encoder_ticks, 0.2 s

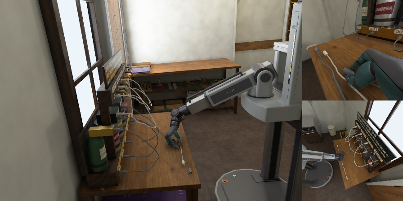R joints 12 62 116 61 -68 -55, 594 76 14, -31 59 -75, 87 50 4, 3, tips 17 32 122, 16 64 122, 6 36 86, -9 31 78, -18 32 70. Torso joints 686. Base. Camera 699 1330 798, 2 -94 -34, -100 1 -8
2181,2756,116,2739,1269,1420,3,17,32,122,16,64,122,6,36,86,-9,31,78,-18,32,70,686,0,0,2048

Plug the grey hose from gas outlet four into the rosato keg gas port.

2180,2753,116,2742,1273,1417,0,15,37,122,17,60,122,6,36,86,-9,31,77,-18,32,71,686,0,0,2048
